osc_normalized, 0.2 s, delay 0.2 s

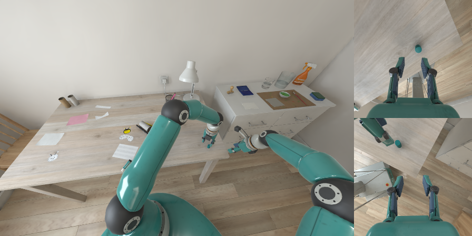R 606 -13 111, 10 38 -92, 96 -27 0, 48. L 572 134 75, 3 0 -100, 5 -100 0, 41. Camera 125 47 751, 54 41 -73, 60 -80 0

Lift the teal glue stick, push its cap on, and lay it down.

[-0.020, 0.098, -0.003, 0.000, 0.000, 0.000, 0.01, -0.252, 0.216, 0.017, 0.009, 0.045, 0.014, 0.09]
